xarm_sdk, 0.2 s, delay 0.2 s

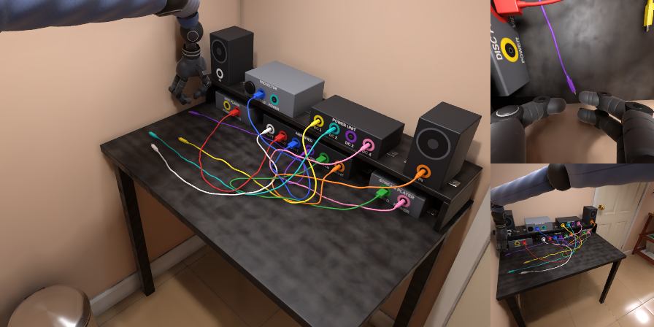R 952 -622 61, 11 7 -99, -50 87 0, 18, tips 0 -21 159, 15 19 160, -15 20 160. Base. Camera -411 -650 775, 80 -10 -60, -12 -99 1
arm.set_servo_cartesian([951.6, -621.8, 61.1, 179.8, 7.7, -150.3])
arm.set_gripper_position(102)
arm.move_thumb(0.0, -21.1, 158.8)
arm.move_index(15.2, 19.4, 160.0)
arm.move_middle(-15.2, 19.9, 160.2)
base.move(0.0, 0.0, 0.0)

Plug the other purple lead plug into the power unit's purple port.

arm.set_servo_cartesian([944.2, -630.2, 46.8, 179.0, 5.5, -139.5])
arm.set_gripper_position(104)
arm.move_thumb(0.0, -20.8, 159.1)
arm.move_index(15.2, 19.3, 159.7)
arm.move_middle(-15.2, 19.1, 160.6)
